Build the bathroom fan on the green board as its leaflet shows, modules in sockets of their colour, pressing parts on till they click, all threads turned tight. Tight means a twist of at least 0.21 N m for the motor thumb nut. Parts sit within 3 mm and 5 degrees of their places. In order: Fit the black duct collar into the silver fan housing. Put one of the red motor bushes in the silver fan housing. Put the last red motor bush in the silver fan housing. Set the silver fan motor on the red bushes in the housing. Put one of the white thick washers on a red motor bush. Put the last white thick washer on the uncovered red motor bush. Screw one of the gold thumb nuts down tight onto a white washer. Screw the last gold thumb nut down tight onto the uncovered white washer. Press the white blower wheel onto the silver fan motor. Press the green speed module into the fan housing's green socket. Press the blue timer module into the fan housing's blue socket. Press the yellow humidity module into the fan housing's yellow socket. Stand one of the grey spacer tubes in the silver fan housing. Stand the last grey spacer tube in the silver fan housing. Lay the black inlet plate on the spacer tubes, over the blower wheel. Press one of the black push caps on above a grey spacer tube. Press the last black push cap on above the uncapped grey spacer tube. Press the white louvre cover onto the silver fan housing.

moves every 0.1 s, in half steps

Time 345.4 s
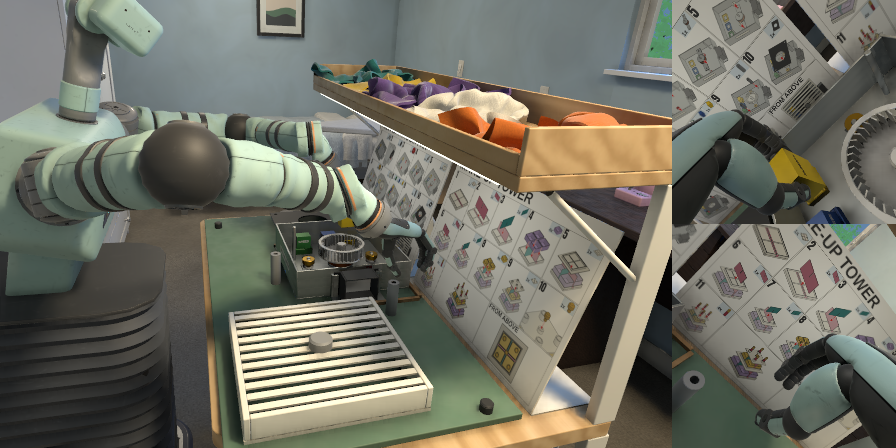C522 R537595436523597507593476527033t513517604i517562605m504562605e461535370 L512602519499600500404499471028t512481604i515441605m503441605e437564565

L520562548501502497500
L508552520
L500530504
hold
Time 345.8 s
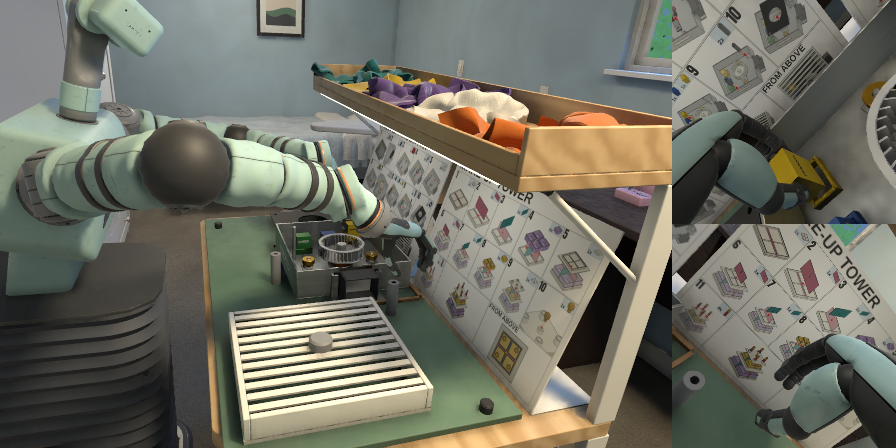C522 R537595436523597507593476527033t513517604i517562605m504562605e461535370 L516614525500600500404500472028t512481604i515441605m503441605e435571567

hold
hold
hold
hold
L499498498500502500500
